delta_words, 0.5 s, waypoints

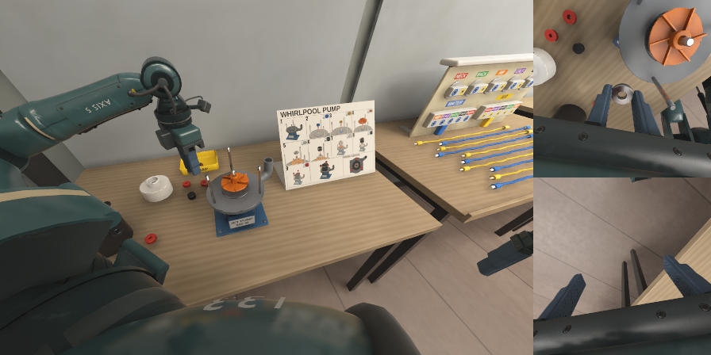R 414 301 93, 0 100 0, -88 0 48, 110. L -195 287 369, 0 100 0, 72 0 -69, 29. Base. Head 29 41. Camera 506, 0 66 75, 100 0 0

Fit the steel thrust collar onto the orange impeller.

R right 0 L right 99 up 26 away 14 tipaway 0 close 13 B500500500
